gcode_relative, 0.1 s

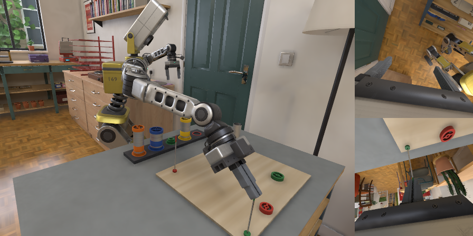R 367 -859 133, 41 -62 -67, 83 55 0, 2. L 299 295 226, 11 -13 -98, -74 -68 0, 110. Base. Camera 145 -1204 427, 12 94 -32, 99 -11 4

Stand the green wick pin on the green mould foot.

T1 G91 G1 X-0.3 Y0.9 Z5.0 A0.0 B0.0 C0.0 S0.0
